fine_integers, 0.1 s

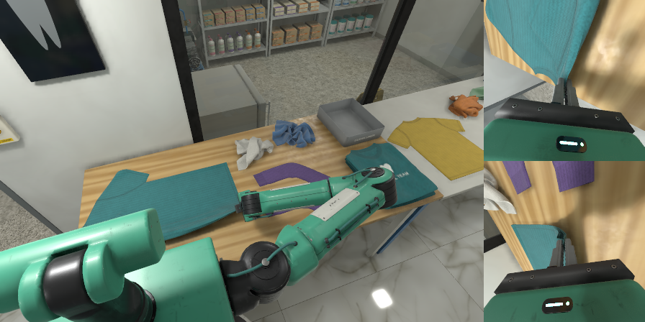R 435 -321 87, 51 0 -86, -86 0 -51, 5. L 444 296 88, 51 -1 -86, -86 0 -51, 4. Base. Camera -97 -156 990, 64 -20 -74, -32 -95 -2
43546,-32130,8698,-19190,19247,-5260,530,44396,29642,8750,-19200,19248,-5431,390,0,0,0

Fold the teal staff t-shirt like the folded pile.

41174,-32138,6746,-19356,19459,-4855,695,42023,29743,6798,-19424,19468,-5120,118,9,13,6
